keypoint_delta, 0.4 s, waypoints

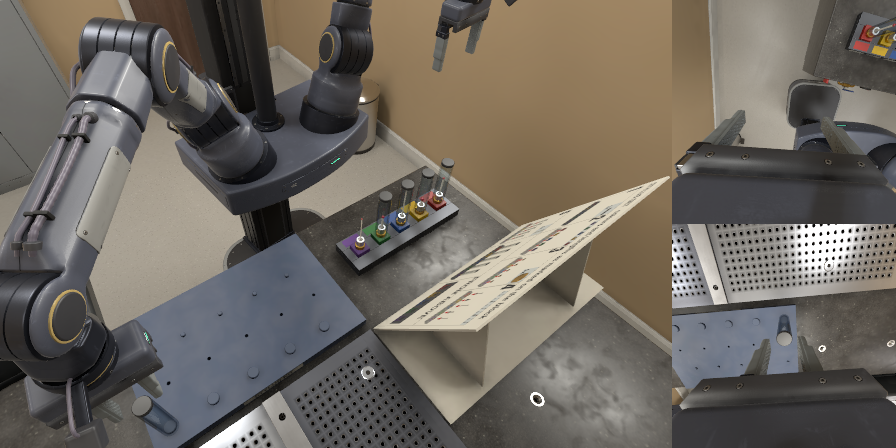R -252 508 144, 0 100 0, -82 0 -58, 39. L 263 425 847, 0 100 0, -74 0 -67, 110. Base. Camera 664, 0 77 64, 100 0 0

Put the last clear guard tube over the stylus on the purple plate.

R500538500501501499501501499 L500500500500500500500500500 B500500500
